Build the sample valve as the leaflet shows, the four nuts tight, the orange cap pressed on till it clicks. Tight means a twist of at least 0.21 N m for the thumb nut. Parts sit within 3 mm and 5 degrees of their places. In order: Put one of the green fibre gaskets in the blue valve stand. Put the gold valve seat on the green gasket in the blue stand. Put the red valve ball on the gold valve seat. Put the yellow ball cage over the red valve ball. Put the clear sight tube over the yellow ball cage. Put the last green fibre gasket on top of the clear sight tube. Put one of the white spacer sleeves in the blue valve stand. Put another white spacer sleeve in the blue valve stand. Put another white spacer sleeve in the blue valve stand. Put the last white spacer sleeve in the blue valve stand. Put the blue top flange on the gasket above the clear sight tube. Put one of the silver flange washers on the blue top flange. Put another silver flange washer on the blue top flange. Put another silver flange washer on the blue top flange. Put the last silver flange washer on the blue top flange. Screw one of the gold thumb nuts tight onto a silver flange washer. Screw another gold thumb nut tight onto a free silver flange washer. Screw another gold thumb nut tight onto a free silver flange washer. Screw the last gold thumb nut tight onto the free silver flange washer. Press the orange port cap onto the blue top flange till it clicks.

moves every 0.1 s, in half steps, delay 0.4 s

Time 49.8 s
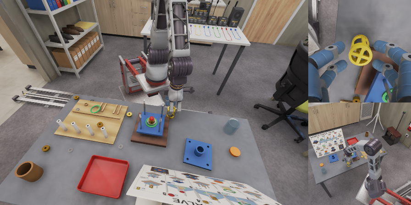C546 R532637370500600500509500400046t518469647i518531646m482531647r482469647e519508435

Rt500504500i500497500m500496500r500504500
Rt500506500i500495500m500495500r500505500
Rm500495500r500505500
Rt500506500i500495500m500495500r500506500
Rt500506500i500495500m500495500r500505500
Rt500506500i500495500m500495500r500506500
Rt500506500i500495500m500495500r500506500
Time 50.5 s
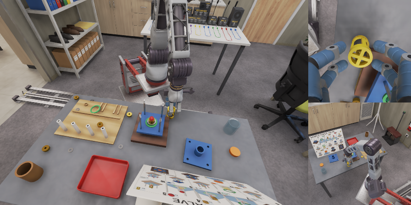C546 R532637370500600500509500400038t518473647i518528646m482527647r482472647e520509435

Rt500506500i500495500m500495500r500506500
Rt500501500i500495500m500499500r500506500
Rt500502499i500499500m500498499r500502499
Rt500506497i500493497m500491497r500508497
Rt500511495i500487495m500484494r500514494
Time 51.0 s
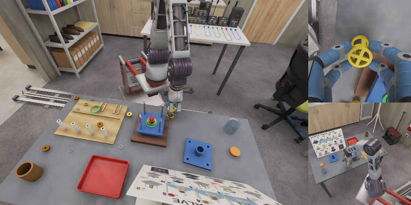C546 R532637370500600500509500400024t518482647i518521646m482521647r482480647e520509435

Rt500513495i500483493m500481493r500517493
Rm500483494
Ri500485495
hold
Rt499511496
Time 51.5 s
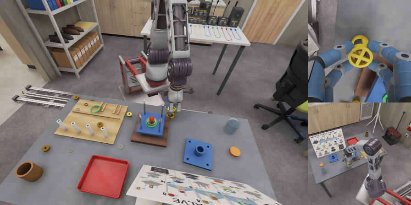C546 R532637370500600500509500400019t519484646i518519646m482520646r482483646e520509435

hold
hold
R500494500
R501486498
R501466498
